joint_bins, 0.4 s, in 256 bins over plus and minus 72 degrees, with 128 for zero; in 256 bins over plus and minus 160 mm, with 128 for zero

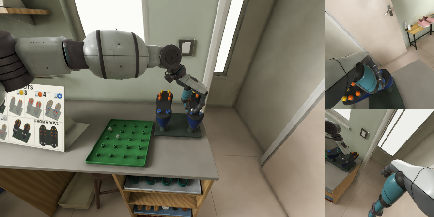R joints 105 82 -17 124 -84 110 -142, 469 -432 470, 0 0 -100, 100 0 0, 119, tips 21 -14 152, 30 130 154, 6 130 155. L joints 134 28 -100 96 115 -49 -25, 711 -105 174, 1 -1 -100, -7 100 -1, 2, tips 22 -42 153, 24 -73 155, 9 -56 79. Torso joints 368. Base. Head 3 36. Camera 243 5 513, 81 4 -59, 5 -100 0

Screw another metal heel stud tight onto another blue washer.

128 128 128 128 128 128 128 255 128 128 128 128 128 128 128 128 128 116 114 143 100 149 80 54 0 128 128 128 128 128 128 128 128 128 128 128 128 128 128 128
